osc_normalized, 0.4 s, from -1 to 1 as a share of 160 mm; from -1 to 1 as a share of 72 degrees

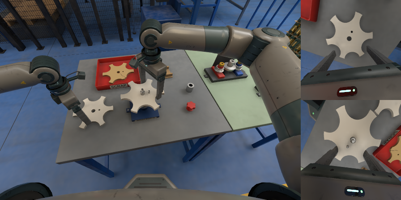R 537 -1 978, 0 0 -100, 77 64 0, 104. L 452 330 909, 1 -1 -100, -75 -66 0, 128. Base. Head 0 53. Camera 130 2 1437, 60 0 -80, 0 -100 0

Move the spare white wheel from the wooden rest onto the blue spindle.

[-0.003, -0.001, -0.173, 0.000, 0.000, 0.000, -0.47, 0.000, 0.000, 0.000, 0.000, 0.000, 0.000, -1.00, 0.000, 0.000, 0.000, 0.000, 0.000]
